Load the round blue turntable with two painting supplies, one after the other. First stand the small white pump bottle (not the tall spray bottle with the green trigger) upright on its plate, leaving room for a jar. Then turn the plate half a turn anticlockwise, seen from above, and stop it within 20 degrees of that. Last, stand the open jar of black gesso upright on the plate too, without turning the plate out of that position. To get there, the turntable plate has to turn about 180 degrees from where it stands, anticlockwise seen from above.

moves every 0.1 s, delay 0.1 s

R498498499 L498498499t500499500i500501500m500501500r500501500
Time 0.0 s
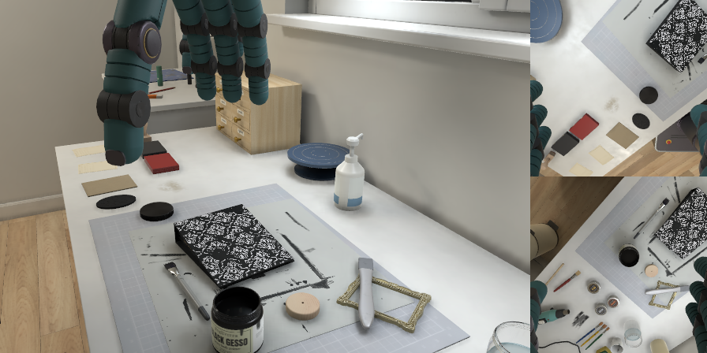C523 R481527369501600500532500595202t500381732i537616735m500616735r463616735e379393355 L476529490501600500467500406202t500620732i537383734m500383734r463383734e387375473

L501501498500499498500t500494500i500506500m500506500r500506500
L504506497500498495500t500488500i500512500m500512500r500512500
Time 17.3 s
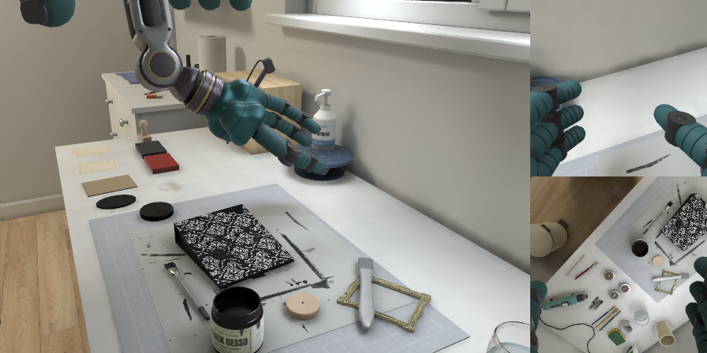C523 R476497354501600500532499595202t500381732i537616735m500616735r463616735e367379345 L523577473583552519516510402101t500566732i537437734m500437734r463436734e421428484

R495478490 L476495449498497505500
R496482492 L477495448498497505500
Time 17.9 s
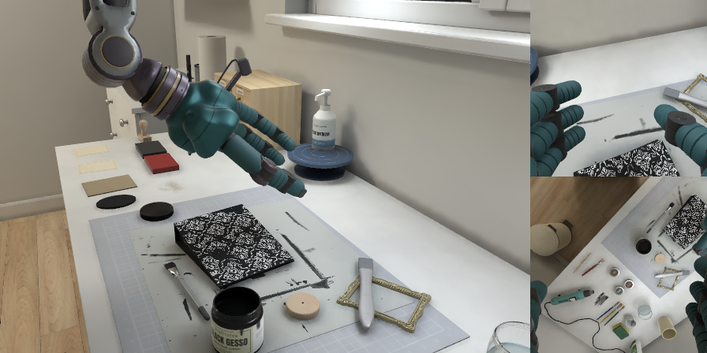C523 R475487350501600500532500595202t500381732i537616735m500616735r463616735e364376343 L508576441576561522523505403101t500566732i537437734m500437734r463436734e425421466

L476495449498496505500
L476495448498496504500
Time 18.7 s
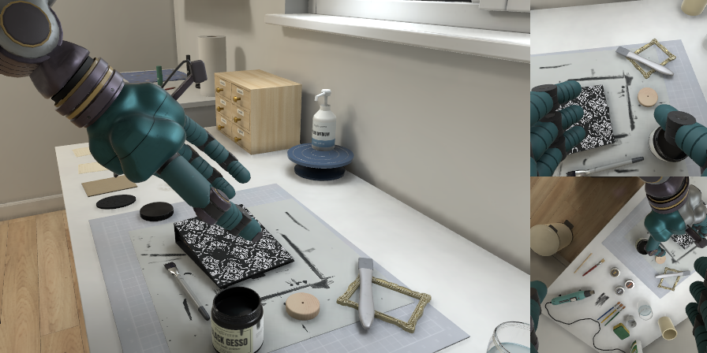C523 R475487350501600500532500595202t500381732i537616735m500616735r463616735e364376343 L487573396565572524534501406101t500566732i537437734m500437734r463436734e427418437

L476495449497496504500
L476496449497497505500
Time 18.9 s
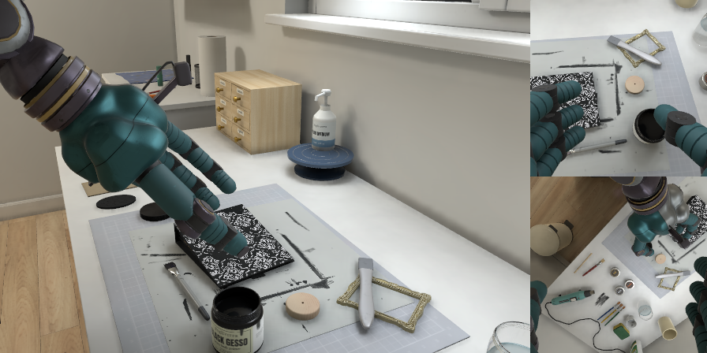C523 R475487350500600500532500595202t500381732i537616735m500616735r463616735e364376343 L483572388563574524536500407101t500566732i537437734m500437734r463436734e427418434

L480501453497498504500e502511474
L486506460498498504500e504517477
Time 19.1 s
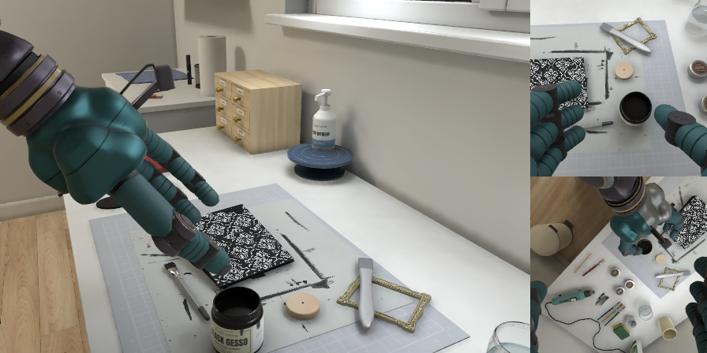C523 R474487349500600500532500595202t500381732i537616735m500616735r463616735e364376343 L478572377559577524538500408101t500566732i537437734m500437734r463436734e427418427

L494514475498498503500
L501515488
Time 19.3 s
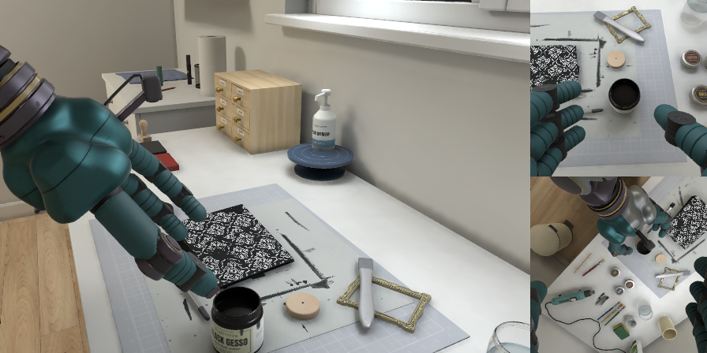C523 R474487349501600500532500595202t500381732i537616735m500616735r463616735e364376343 L475575369557578525540500409101t500566732i537437734m500437734r463436734e427422422

L503510498
R498498501
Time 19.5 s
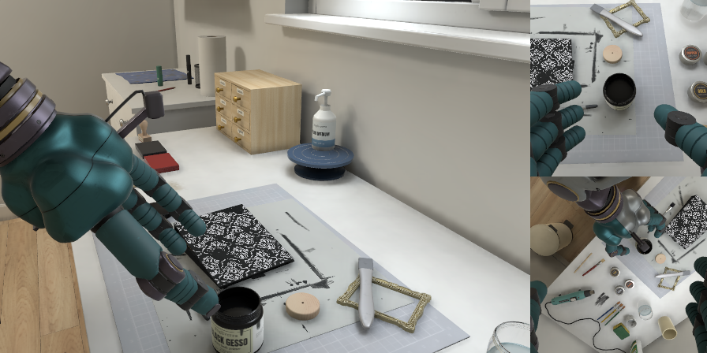C523 R475487349501600500532500595202t500381732i537616735m500616735r463616735e364376343 L476578368556579525541500409101t500566732i537437734m500437734r463436734e428425419

hold
R498498500
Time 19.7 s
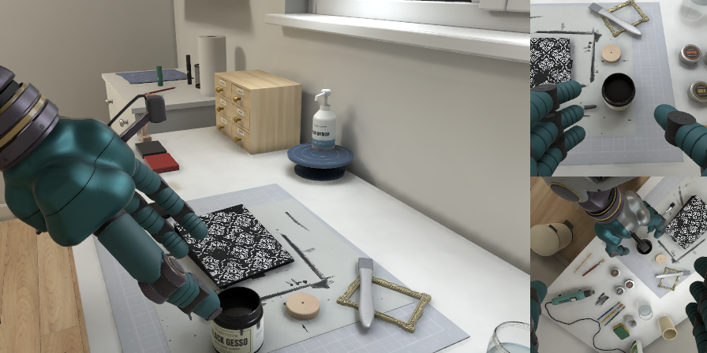C523 R475487349501600500532500595202t500381732i537616735m500616735r463616735e364376343 L476579368556579525541499409101t500566732i537437734m500437734r463436734e429426419

hold
hold
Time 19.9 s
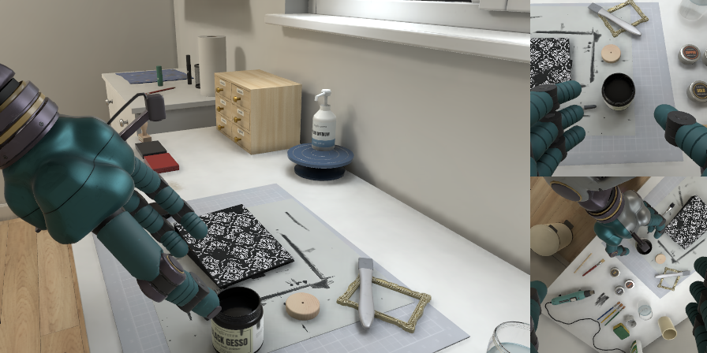C523 R474487349501600500532500595202t500381732i537616735m500616735r463616735e364376343 L476578368556579524540499409101t500566732i537437734m500437734r463436734e429425420

R498498499 L499499500
R497497499 L499499501
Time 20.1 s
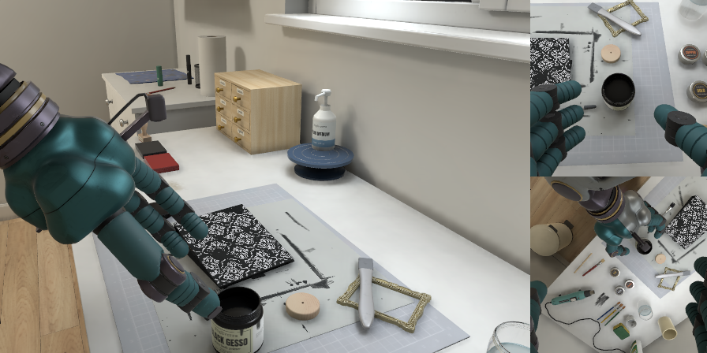C523 R475487349501600500532500595202t500381732i537616735m500616735r463616735e364376343 L476579368556579524540499409101t500566732i537437734m500437734r463436734e429425420

L498499501
hold
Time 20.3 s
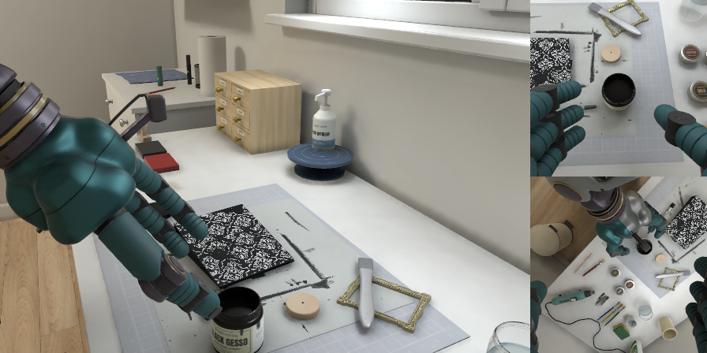C523 R474487349501600500532500595202t500381732i537616735m500616735r463616735e364376343 L476579368556579524541499409101t500566732i537437734m500437734r463436734e429426420

R499498500
hold
